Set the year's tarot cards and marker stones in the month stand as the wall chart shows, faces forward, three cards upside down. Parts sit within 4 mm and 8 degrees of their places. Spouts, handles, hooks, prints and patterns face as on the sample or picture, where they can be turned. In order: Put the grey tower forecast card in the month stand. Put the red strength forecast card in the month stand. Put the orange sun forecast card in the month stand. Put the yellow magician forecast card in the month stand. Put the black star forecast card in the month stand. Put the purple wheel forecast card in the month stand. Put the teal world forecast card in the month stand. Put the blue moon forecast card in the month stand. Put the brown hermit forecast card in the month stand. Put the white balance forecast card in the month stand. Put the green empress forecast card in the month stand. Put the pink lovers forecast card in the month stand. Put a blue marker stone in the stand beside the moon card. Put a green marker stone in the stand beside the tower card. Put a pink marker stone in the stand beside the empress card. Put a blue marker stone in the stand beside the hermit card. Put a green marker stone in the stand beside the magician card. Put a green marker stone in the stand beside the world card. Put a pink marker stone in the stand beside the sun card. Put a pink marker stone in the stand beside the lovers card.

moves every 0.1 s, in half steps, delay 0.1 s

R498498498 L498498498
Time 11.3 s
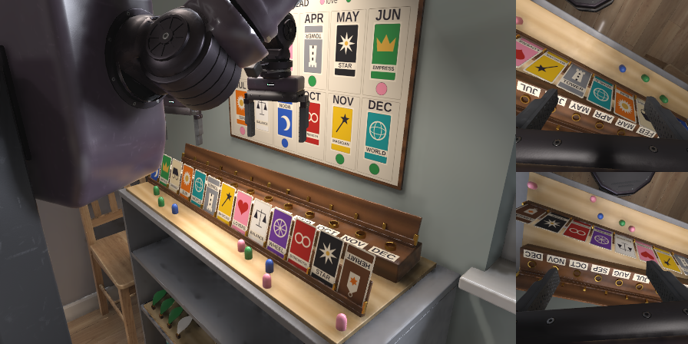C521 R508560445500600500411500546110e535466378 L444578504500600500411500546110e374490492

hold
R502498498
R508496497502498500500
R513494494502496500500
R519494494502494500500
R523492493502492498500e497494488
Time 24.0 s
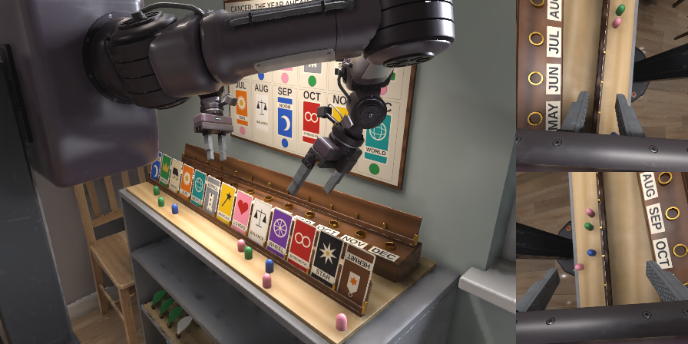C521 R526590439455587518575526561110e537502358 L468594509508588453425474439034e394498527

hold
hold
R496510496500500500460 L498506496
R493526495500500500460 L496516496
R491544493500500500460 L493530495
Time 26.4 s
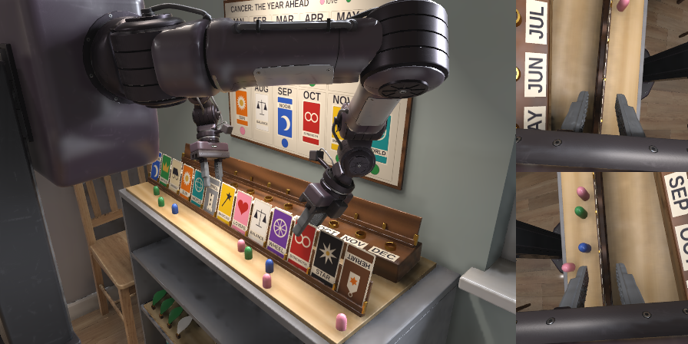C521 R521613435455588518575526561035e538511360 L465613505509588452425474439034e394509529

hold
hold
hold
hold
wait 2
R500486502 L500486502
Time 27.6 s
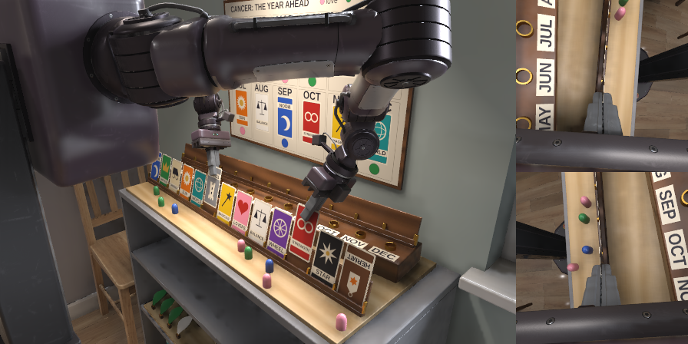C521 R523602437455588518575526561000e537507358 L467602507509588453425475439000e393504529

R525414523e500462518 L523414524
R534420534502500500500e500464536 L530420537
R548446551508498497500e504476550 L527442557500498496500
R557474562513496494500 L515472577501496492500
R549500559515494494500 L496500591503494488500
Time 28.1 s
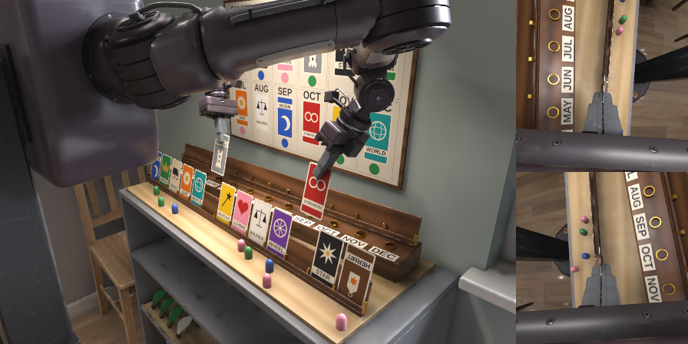C521 R532582446456587520575523562000e537499363 L473581516511587453425476438000e395495527

R540512550515494492500 L485516596502494486500
R533518543515496492500 L478524595502492486500
R533518541517498492500 L482524593502492484500
R539522544517498492500 L488524588502494486500
R545522547515496492500 L495524579503494488500
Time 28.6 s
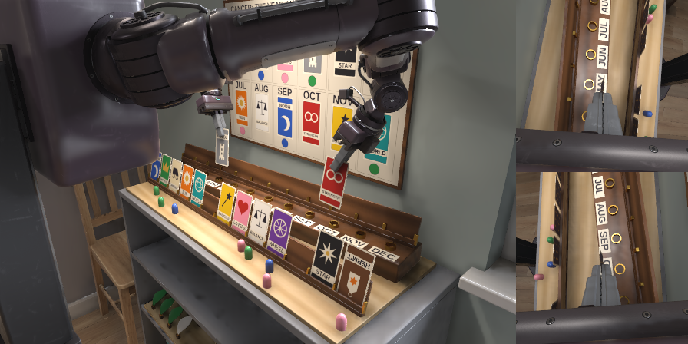C521 R544585460460586531573510568000e538501372 L471585543525586455427486433000e394498528

R543522544509496495500 L511520561501496492500
R534520534506498497500 L519518542
R523512524 L517512522
R513506509 L511504507
R502500500
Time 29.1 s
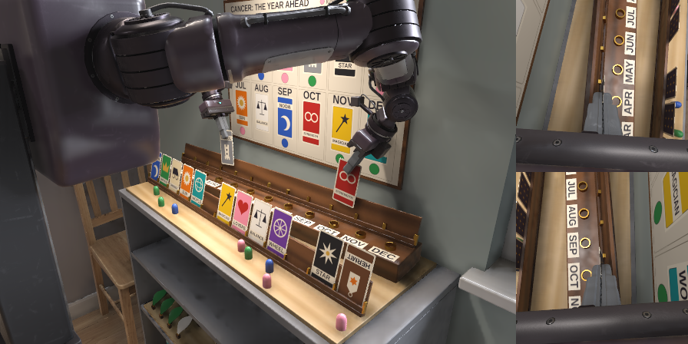C521 R555590471462585537571501570000e538504383 L473591558531584456428491431000e403504527

R498498496 L498498496
hold
hold
hold
hold
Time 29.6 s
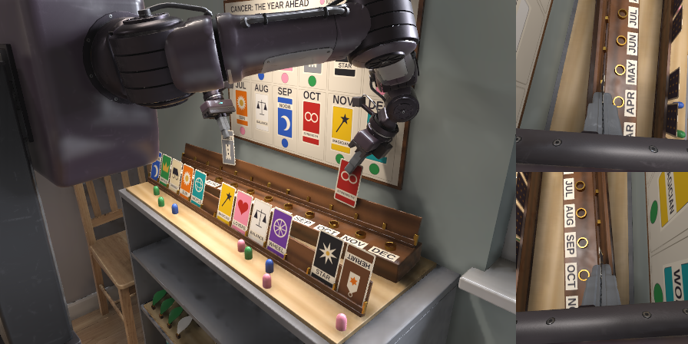C521 R555591472462585537571501570000e538505384 L474591559531584456428491431000e405505527

L497498494
R498500496
hold
L498500496
L498500496
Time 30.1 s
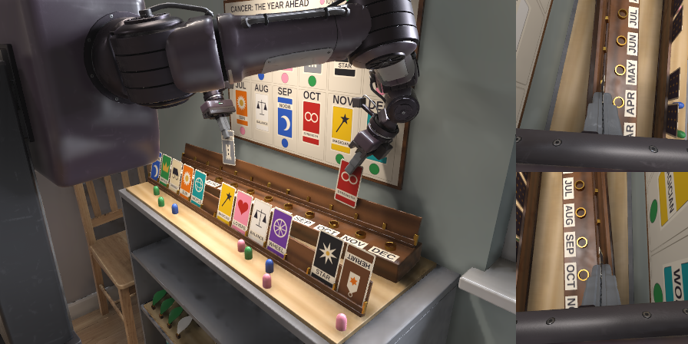C521 R555591472462585537571501570000e538505384 L474591559531584457428491431000e405505527

hold
R498502496 L498502496
R498506496500502500500 L498508496
R498510496 L498510496
R498510496 L498510496
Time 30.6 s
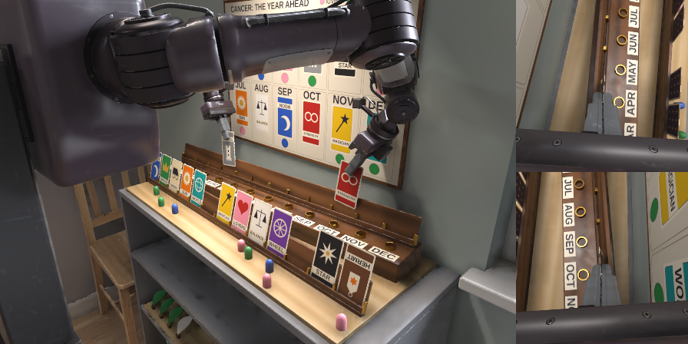C521 R556592472463585537572501570000e538505384 L474592559531584456428491431000e405505527

R500510496 L496510496
R499512494 L494512497
R497514494498500498500 L494512497502498500500
R494514499496500496500 L497514492506500503500
R488516503491500493500 L501516488509502507500
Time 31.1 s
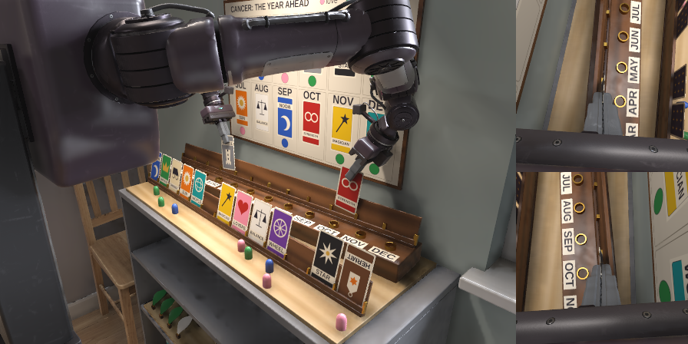C521 R556596471463585537572502569000e538507385 L473596558531585457428491431000e405507527

R487518506489500491500 L502518484511500511500
R489514505489500491500 L502516486509500509500
R490508501493500493500 L501512488507500505500
R494504499 L497510492504500504500
hold
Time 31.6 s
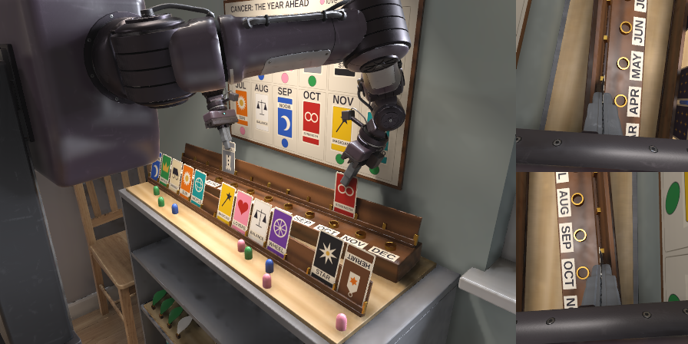C521 R553600472469590529572503569000e537507389 L474600556525590464429491430000e406506527

R498498498500500500500
hold
hold
hold
R498500498500500500540 L498500496500502500537
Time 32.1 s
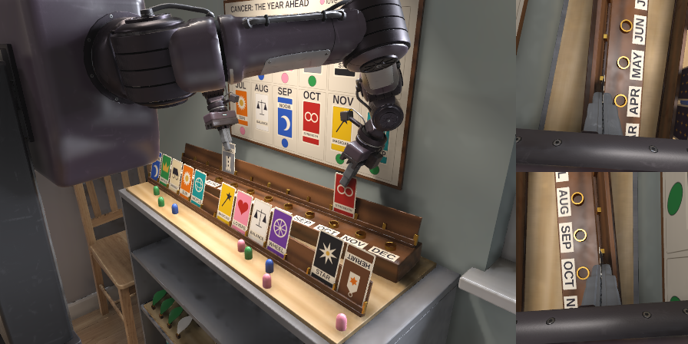C521 R553600472469591529572503569000e537507390 L474601556524590464429491430000e406507527

R498500498500500500540
R500498498500500500540
R500498496500500500540
R498498496500500500540
R498496496500500500531 L498496496
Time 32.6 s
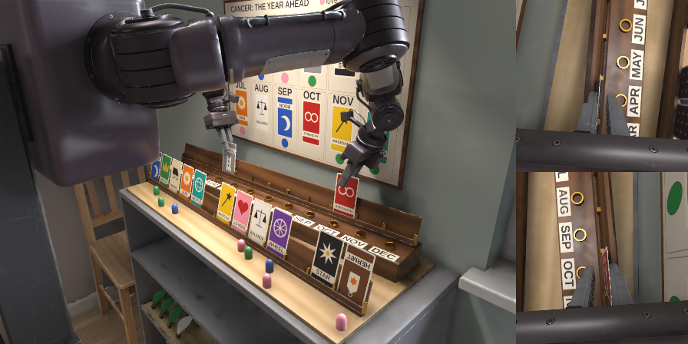C521 R553600472469591529572503569025e537507390 L474601556524590464428491431018e406507526

R498486498 L498486496
R496474496 L496472496
R494454497 L493452495500498500500
R484442500 L489442491
R449462512498502502500 L474464481498502502500
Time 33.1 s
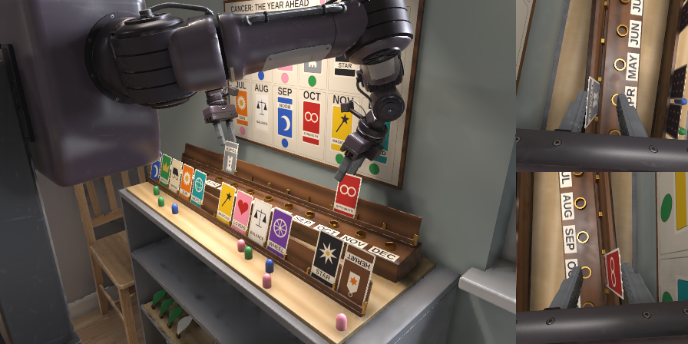C521 R553593473469591529572503569049e537504388 L474594555524590464429491431037e404503527

R414492522495502507500 L461492472494504505500
R399510529493502507500 L457510475495504507500
R397514534493504507500 L461512478496504504500
R395516532495504509500 L463512476496502504500
R394516528495504509500 L463512474496502504500
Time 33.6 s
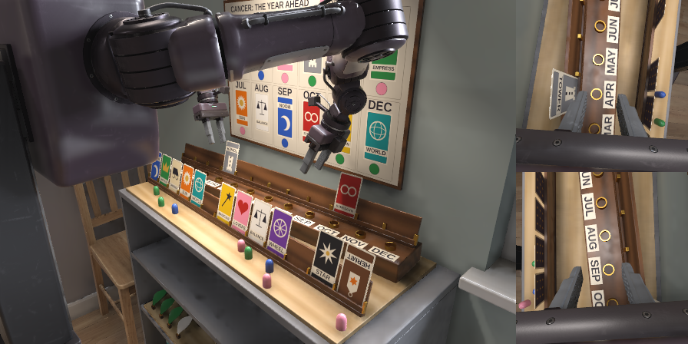C521 R529592480465590525574510567049e537503390 L465593549519590461427486433037e397499527

R396514528495502507500 L463510474496504504500
R396514528495502507500 L463510474494504505500
R397514530495504507500 L465510476494502505500
R397514530495504507500e484514552 L465510476496502504500
R396514528495504507500e478518555 L465510476496502504500e484516504
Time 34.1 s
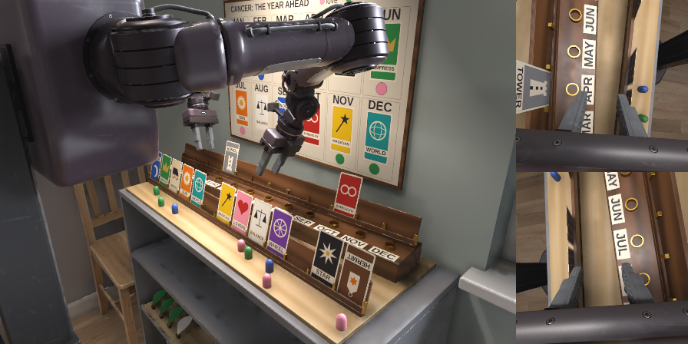C521 R500597488460589521575519564049e535509400 L455596543515589456426481436037e390499528

R400516527495502507500e476526557 L463514474496504504500
R412526520497502506500e477530549 L456528467494504505500
R429536512496502504500 L452540463495504507500
R456546499498502502500 L462550470
R479550490 L480552480
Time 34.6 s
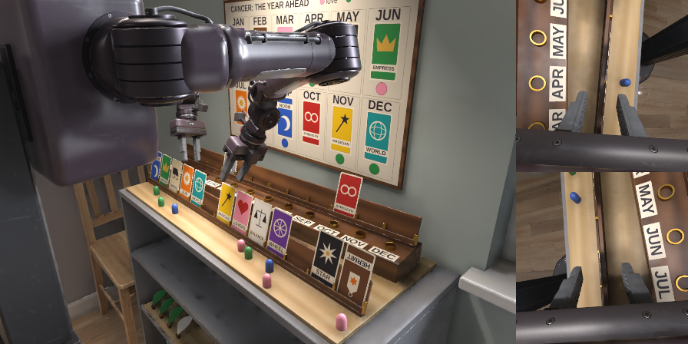C521 R477604494456588518575526561049e528515413 L444604536509587452425475439037e383503529

R493542489 L489542487e502534504
R495528491 L495526491e504528502
L497512494e506516501
R498502496
L498496498
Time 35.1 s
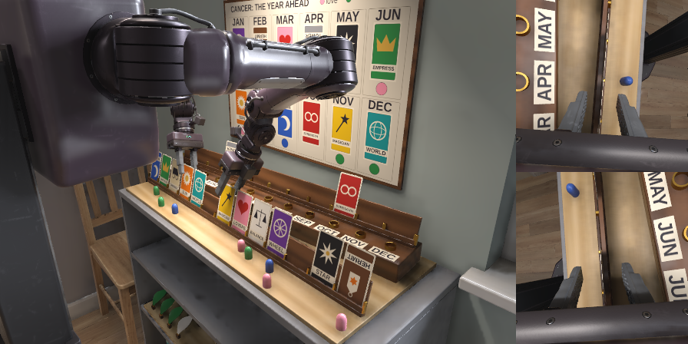C521 R475613493455588518575526561049e527521414 L442613534509587452425474439037e382509529

hold
hold
hold
R502498496 L502498498
R504496496 L502496498
L502496496
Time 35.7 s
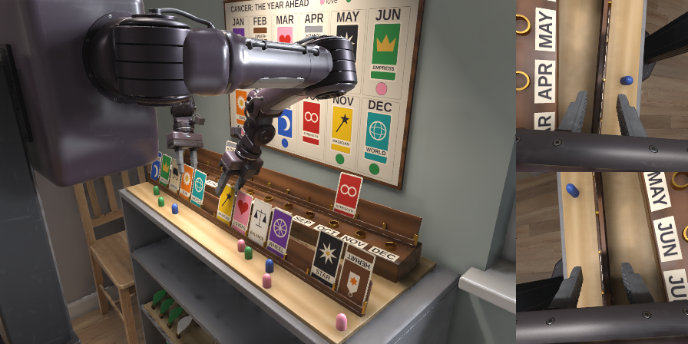C521 R475613493456588518575526561049e527521414 L441613534509588452425474439037e382509529

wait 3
R500500496500500500460 L500498496500500500463
R500500496500500500460
R500498496500500500460
hold
hold
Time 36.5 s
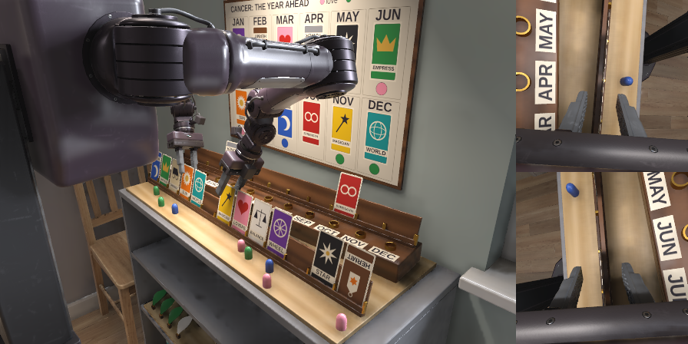C521 R475613493455588518575526561049e527521414 L442613534509587452425474439029e382509529

R500498498500500500460
R500498498500500500472
hold
hold
hold
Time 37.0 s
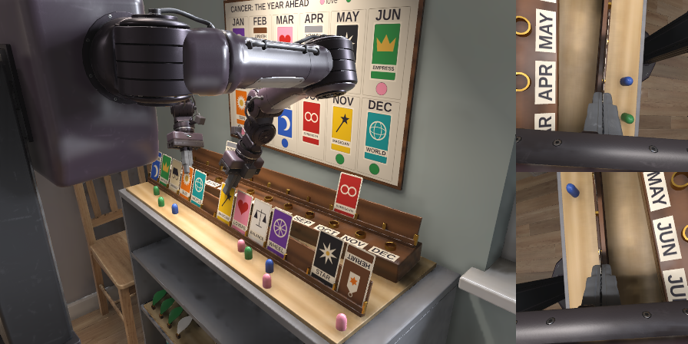C521 R475612493455588518575526561000e527521414 L442613534509587452425474439000e382509529

hold
hold
R502486498 L502486500
R504468502 L504468502
R509444505 L509444505
R513426509 L511424509
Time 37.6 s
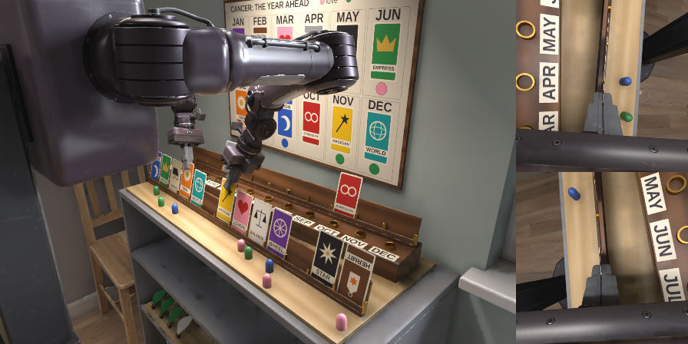C521 R476608494456588518575526561000e528519414 L442608535509587452425474439000e382508529

R515414512 L515412512
R520408514 L520408514
R531410523 L531408523
R543418525502500500500 L543416525500500500500e563454489
R563442503504498500500 L563444505500498496500e561466489
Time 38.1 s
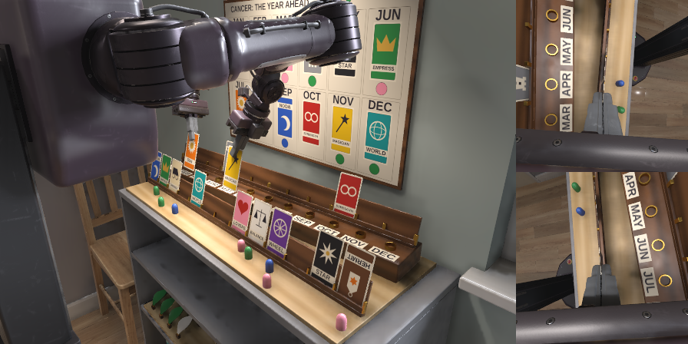C521 R482585499456588518575525561000e528507413 L449584540509587452425475439000e384498528

R583472473506498497500 L578474479501498494500
R591494452510498497500 L574494464501496494500
R588504440510498497500 L564504459503496494500
R585508436509498495500 L558508459503496492500
R584510438509496495500 L556510464501496492500
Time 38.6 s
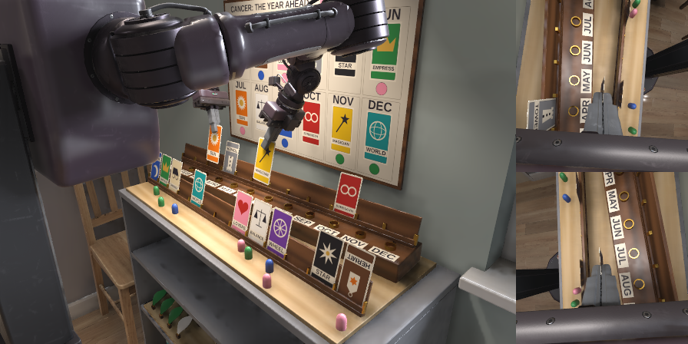C521 R505580490457587524575519564000e534502400 L468580535515588454425479437000e394495527

R586512440508496495500 L556510464501496492500
R588512440508498497500 L560508463501498492500
R588510440510498497500 L560508463501498492500
R588510438509498495500 L558508463501496492500
R586508438508498495500 L556508462501496494500
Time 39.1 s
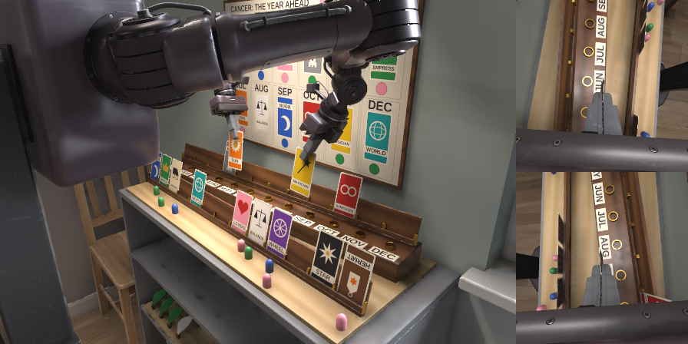C521 R529583474460586531573510567000e538503382 L484583526522587455426485434000e399499527

R584508440508498495500e500492468 L556508464501496494500
R584510442509498495500e499496474 L558508463501496492500
R586510442509498495500 L557510466501496492500
R584510444508498495500 L561512465501496492500
R581512453508498495500 L565510469501498492500
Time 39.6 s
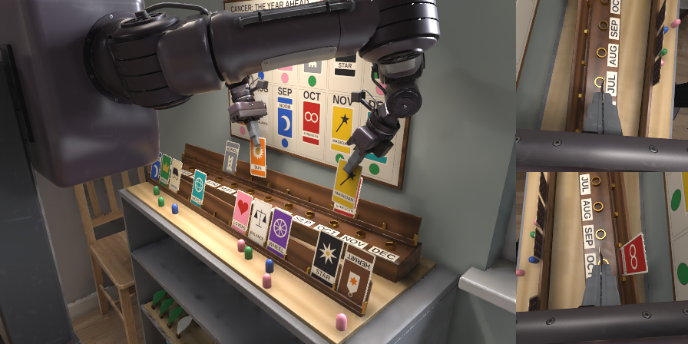C521 R554586458463585537572502569000e538502370 L501586516529585457428490432000e407504526

R566514479506498495500 L557514488501498494500
R549516505 L547516507
R526512515 L528514515
R510506515 L512508515
R501502506
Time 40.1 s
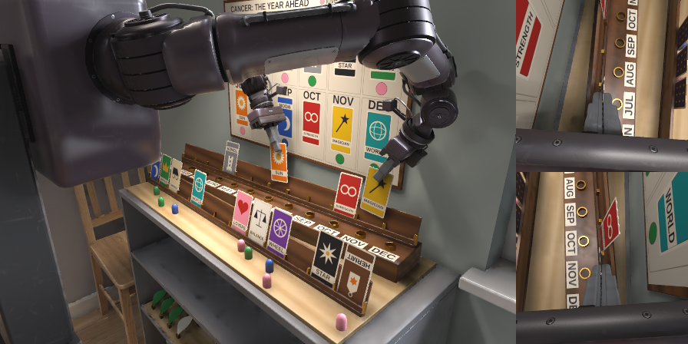C521 R569590456464585539572498570000e539504375 L515590515532585458428493431000e419508521

L496498498
hold
hold
hold
hold
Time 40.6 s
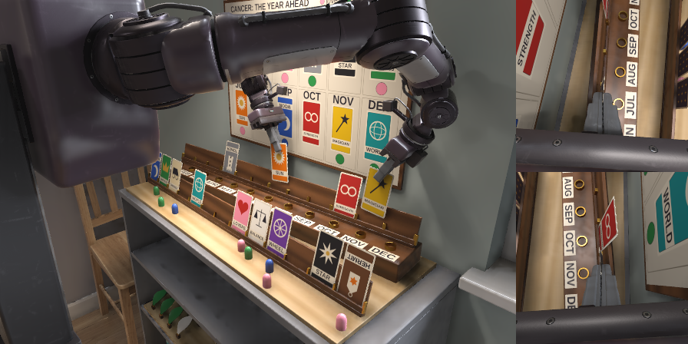C521 R569590456464585539572498570000e539504377 L515590516533585458428493431000e420508521

R494498503 L494500501
R490498503 L490500503
hold
hold
hold
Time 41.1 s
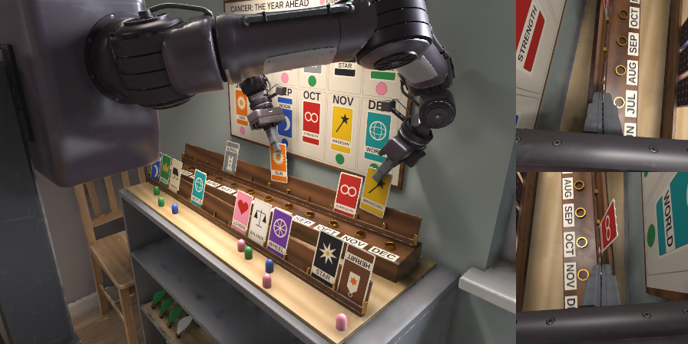C521 R568590457464585539572498570000e539504377 L514590516533585458428493431000e420508521

hold
R496504500 L498506498
R496510500 L496512498
R496510500 L496512498500500498500
R496510498 L496510498
R496510496 L492510499
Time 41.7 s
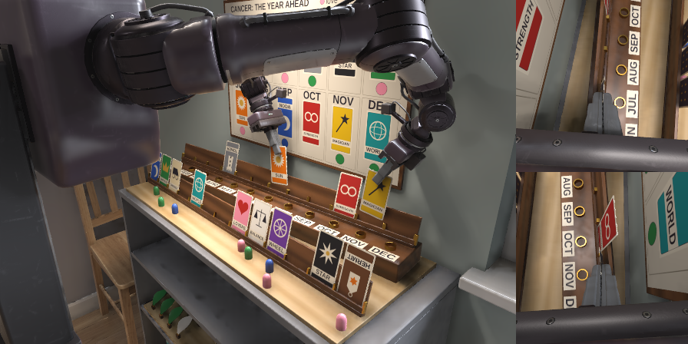C521 R569592457464585539572498570000e539505377 L514592516533585458428493431000e420510521

R497510494 L492510501500500502500
R496512498496500496500 L496514498502500504500
R490516503491500495500 L499516492505500508500
R487518508487500493500 L501520488509500511500
R487516508487502491500 L503518488509502511500
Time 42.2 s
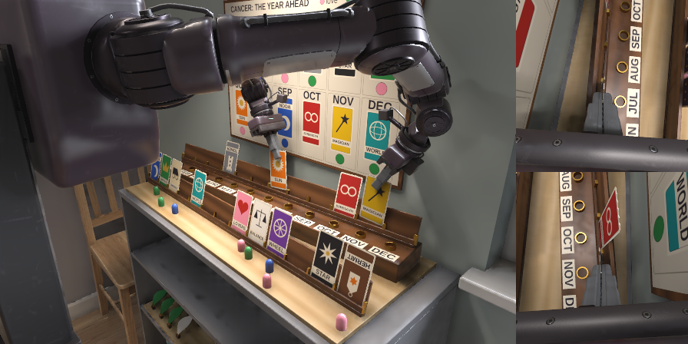C521 R568596457466587537572499570000e539506379 L514596515530586459428492431000e422511520

R487510506491500493500 L501514490507502507500
R490504503496500496500 L497510494504500504500
R492500501498500498500 L496506496502500502500
hold
hold
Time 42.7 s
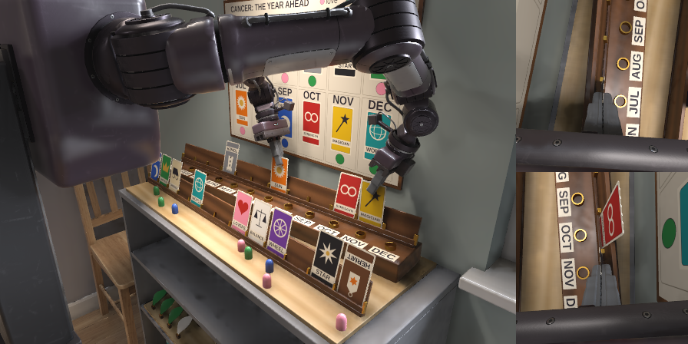C521 R566599458470591530572501569000e538506382 L515600513524590464428491431000e428511517

hold
hold
hold
R496496498 L494498497
R496496496
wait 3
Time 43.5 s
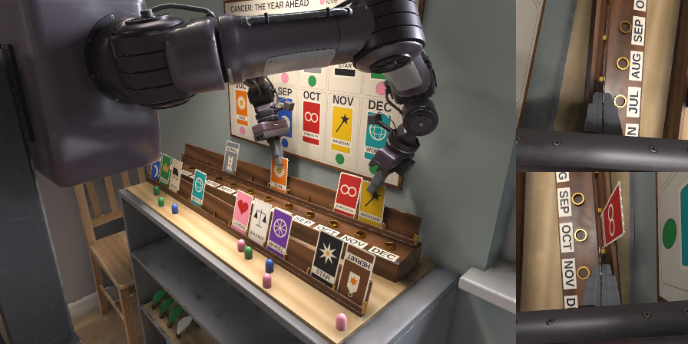C521 R566599458470591530572500569000e539506381 L515600513524590464428492431000e427511517

R496498498500500500514 L496498498500500500514
hold
hold
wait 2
R496498500500500498500
R500498504507500491500
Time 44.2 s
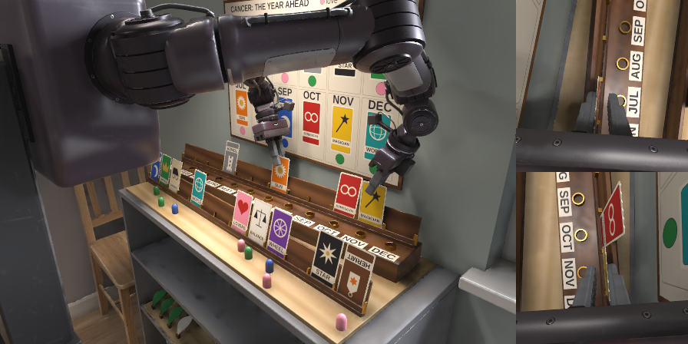C521 R566599458470591530572500569014e539506381 L515600513524590464428492431014e427511517

R505496508514500484500
R507496507518500482500
R507496507518500482500
R503498506511500489500
R498498502504500496500
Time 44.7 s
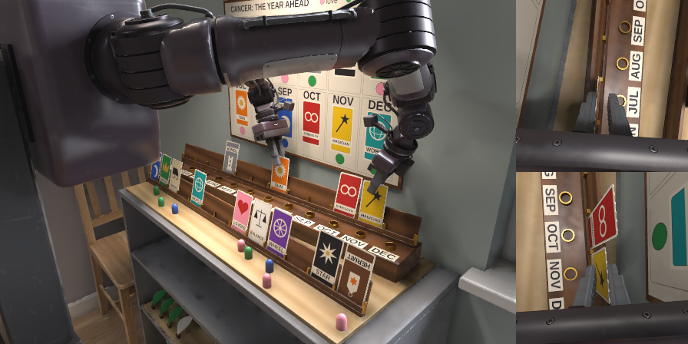C521 R568599460482589541571483568014e539507372 L515600513524590464428492431014e428511517

hold
hold
hold
R496486498500500500525 L496486496500500500523
R496472498 L496472496
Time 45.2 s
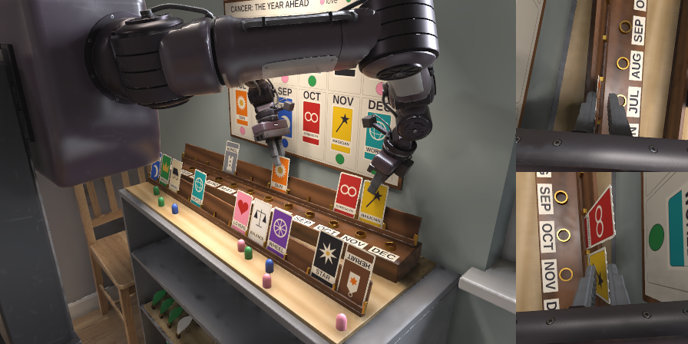C521 R569599460483589543570480568014e539507371 L515600513524590464428491431014e428511517

R494454499 L494454497
R489444493498500502500 L493444489
R471462471495502507500 L493464455498502502500
R452494449489504513500 L493492418494502505500
R447514439486504518500 L495510398495504507500
